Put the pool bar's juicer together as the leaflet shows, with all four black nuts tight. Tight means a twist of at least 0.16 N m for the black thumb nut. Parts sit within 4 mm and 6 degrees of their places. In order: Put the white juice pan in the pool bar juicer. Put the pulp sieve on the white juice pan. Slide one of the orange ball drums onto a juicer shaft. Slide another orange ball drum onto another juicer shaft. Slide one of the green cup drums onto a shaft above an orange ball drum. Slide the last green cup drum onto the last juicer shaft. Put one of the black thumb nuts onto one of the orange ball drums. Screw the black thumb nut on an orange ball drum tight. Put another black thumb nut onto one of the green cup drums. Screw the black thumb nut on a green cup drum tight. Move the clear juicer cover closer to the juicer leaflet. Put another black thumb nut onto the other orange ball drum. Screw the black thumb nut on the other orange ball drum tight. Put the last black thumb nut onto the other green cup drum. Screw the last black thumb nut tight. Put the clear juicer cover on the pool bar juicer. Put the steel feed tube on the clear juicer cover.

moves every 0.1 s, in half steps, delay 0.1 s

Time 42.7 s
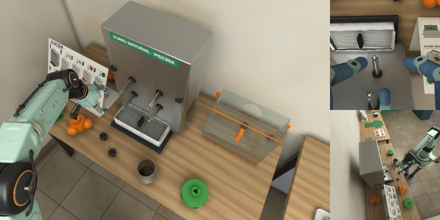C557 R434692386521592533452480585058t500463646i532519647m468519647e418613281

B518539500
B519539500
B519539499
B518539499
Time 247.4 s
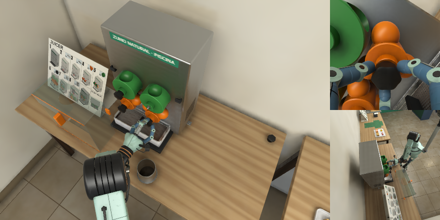C557 R484721375553499585497600503038t500475645i524515646m476513646e465640293

R500500500476500463500t500493501i505502500m495504500
R500500500461500439500m495503501
R500500500452500420500t500497501m497502501
R500500500448500415500
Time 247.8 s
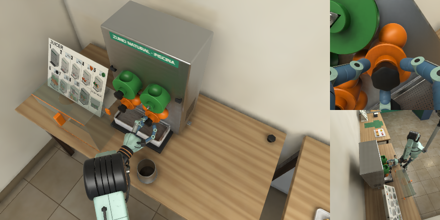C557 R484721375553499585540588476051t500467646i529517646m471517646e465640293

R500500500446500412500
R500500500446500412500
R500500500447500414500
R500500500447500411500
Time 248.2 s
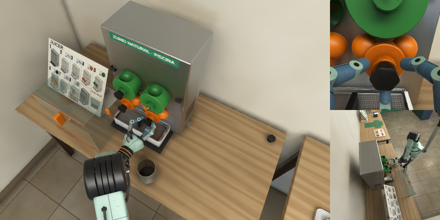C557 R484721375553500585581528449052t500466647i529517646m470517647e465640293

R500500500447500414500
R500500500444500411500
R500500500444500411500
R500500500446500412500
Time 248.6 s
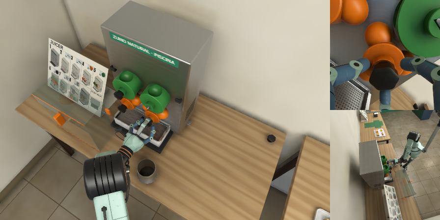C557 R484721375553499585578461451052t500466647i529517646m470517647e465640293

R500500500446500412500
R500500500446500412500
R500500500446500412500
R500500500446500412500
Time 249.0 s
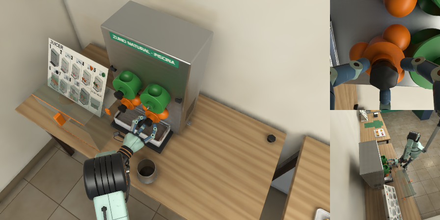C557 R484721375553499585531407480052t500466647i529517646m470517647e465640293

R500500500446500412500
R500500500447500414500
R500500500447500414500
R500500500444500411500
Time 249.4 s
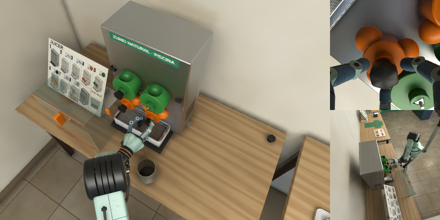C557 R484721375553499585466408521052t500466647i529517646m470517647e465640293

R500500500450500417500
R500500500469500448500
hold
R500500500499500498500
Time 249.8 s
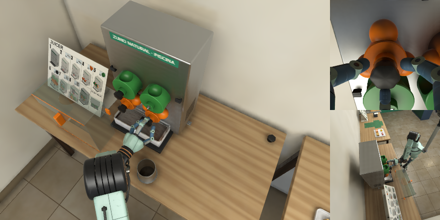C557 R484721375553499585429444544052t500466647i529517646m470517647e465640293

hold
Rt500506500i495498500m505497500
Rt500512500i490495500m510494500
Ri490495500m510494500
Rt500507498i492495498m509494497
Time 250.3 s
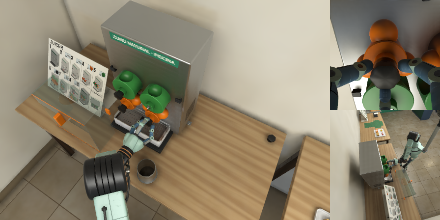C557 R484721375553499585429444544038t500473647i524514646m476514647e465640293

Rt500514493i482489490m518490490
Rt500522488i473484483m525485483
R500500500504500505500t500518491i478487487m520489488
R499500498523500536500i479487488
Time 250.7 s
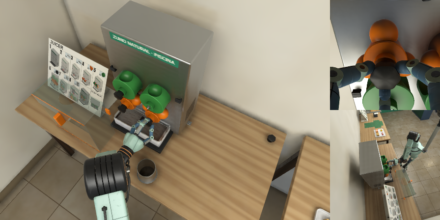C557 R485721375553499585430444543033t500475646i522513646m479512645e465640293

R499500498543500569500
R499498498549500582500t500520491i475485486m523487487
R497498500552500585500t500523489i472484483m526485484
R497498500552500585500t500525487i470482480m528484481
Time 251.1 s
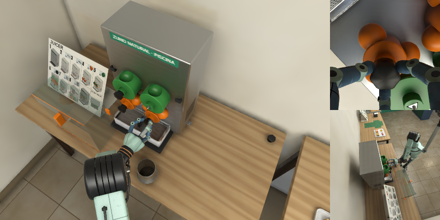C557 R485721375553500585469407519033t500475646i522512646m480512645e465640293

R496498498553500583500
R496498498554500585500
R496498498554500585500
R496498498553500586500
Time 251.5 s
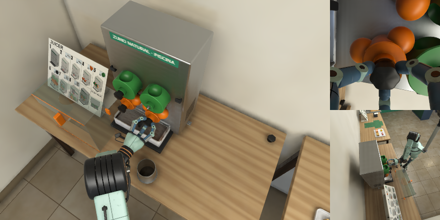C557 R485721375553500585532407480033t500475646i522513645m479511645e465640293

R496496498553500586500
R497496497553500584500
R497496497554500585500
R497496497553500584500
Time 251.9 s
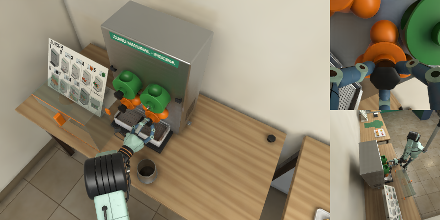C557 R485721376553500585578460451033t500475646i521513645m479511645e465640293

R497496497549500579500
R497496497530500548500
hold
hold
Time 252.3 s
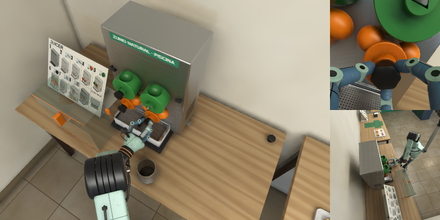C557 R485722376553500585584512448033t500476645i523511645m481513645e465640293

hold
R497494497505500506500i468484479m526481482
R497494497509500511500
hold
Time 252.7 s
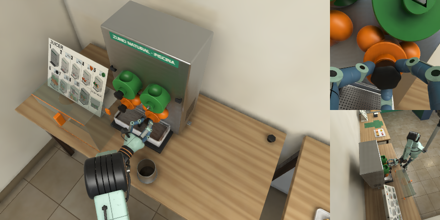C557 R485722376553500585584516448033t500476645i524511645m482514645e465641293

R499492496503502503500i467485479m524480482
hold
Ri466486479m523479483
Rt500519491i473488486m519485488
R499492496498500494500t500506498i490496497m507494497
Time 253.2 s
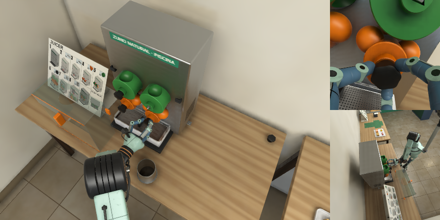C557 R485722376553500585584517448033t500476645i524510645m482514645e465641293

R499492496495500488500t500499500i501500500m499500500
Rt500497500i503501500m498502500
Rt500496500i505502500m498503500
Rt500490500i508506500m492505499
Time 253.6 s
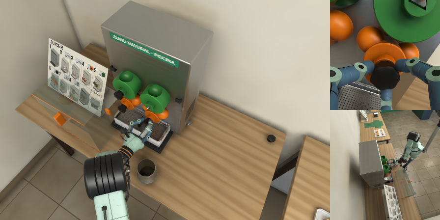C557 R484721375553499585584512448038t500473646i525511646m477515646e465640293

R500500500i506506501m490504500
hold
Rt500498501m496500501
R499500498i500501500
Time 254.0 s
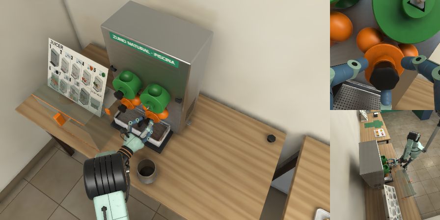C557 R484721375553499585584512448057t500464646i532517647m469520646e465640293

R497500497i500501500
R495500491
R494500490
R496500493
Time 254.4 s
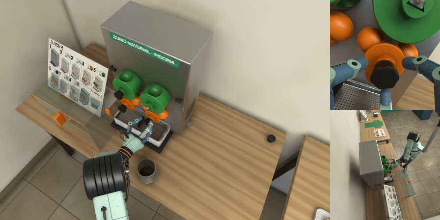C557 R484721374553499585584512448058t500463647i532518647m468519647e465640293

hold
hold
R498502473487498498500
R503506448476496497500
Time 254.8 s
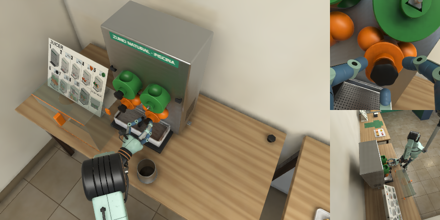C557 R483721373553499585584512447058t500463647i532518647m468519647e464640292

R521508453470494496500
R539510472465494496500
R546510479464494494500
R549510477464492494500
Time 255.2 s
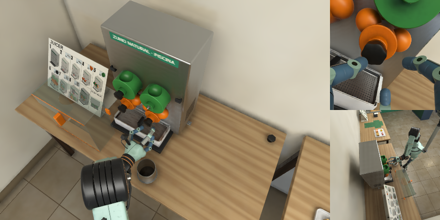C557 R489723364549519585587496451058t500463647i532518647m468519647e471628283

R550510475464492494500
R551510477464492494500
R553510479465490496500
R556510476465488496500
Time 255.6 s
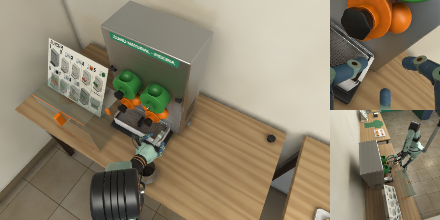C557 R498726359546537581589481458058t500463647i532518647m468519647e477622277

R557510475465488496500
R556512476465488496500
R556512476465486496500
R556512476466484497500
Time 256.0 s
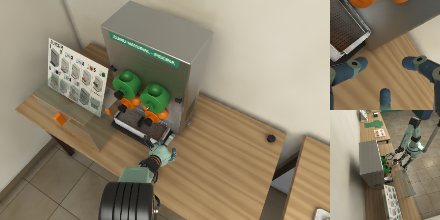C557 R512730353539558571592468476058t500463647i532518647m468519647e486616267

R560512475466484497500
R560512475466484497500
R564512477466482497500
R567514480470480499500
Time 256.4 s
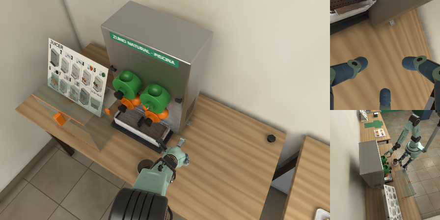C557 R523732348533572561592462495058t500463647i532518647m468519647e490614264

R575514480469480500500
R585514477467480499500
R592514479470480502500
R602516481471480503500
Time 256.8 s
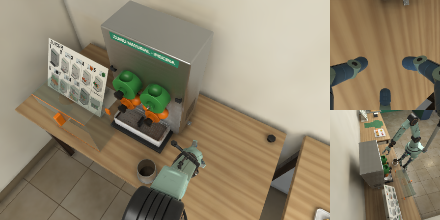C557 R539736344525585547591463518058t500463647i532518647m468519647e497616265

R606514485474478501500
R606512488477478501500
R607510490479480503500
R606510488480478501500
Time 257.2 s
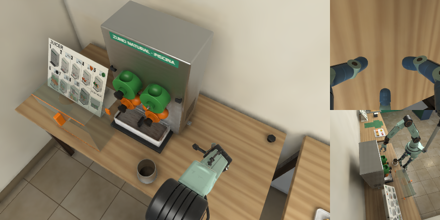C557 R562739340516593532587471540058t500463647i532518647m468519647e510623270

R606512488480476501500
R607512490481476503500
R606512491483474502500
R607512490484472500500
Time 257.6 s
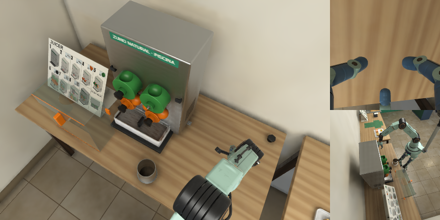C557 R585742337509598520578480559058t500463647i532518647m468519647e525635274

R608512491484474500500
R608512491485474497500
R606514491489472493500
R598520492491474492500
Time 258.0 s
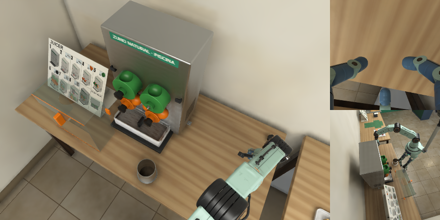C557 R609744335505599509564489576058t500463647i532518647m468519647e541654277

R566542494495484494500
R530558498499492496500
R510542502
hold
